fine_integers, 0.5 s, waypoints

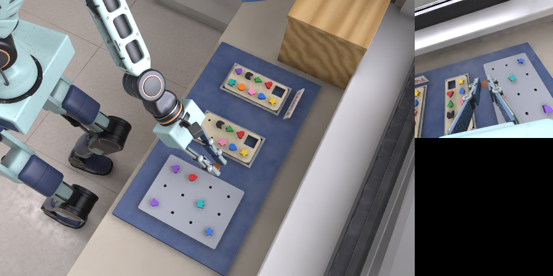R 571 -20 88, 60 -9 -79, -15 -99 0, 19. Camera 672 -401 1098, -13 39 -91, 94 35 2
57050,-1974,8794,29174,-2212,9968,1874

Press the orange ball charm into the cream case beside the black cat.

53204,6133,7513,29284,-2156,9890,0
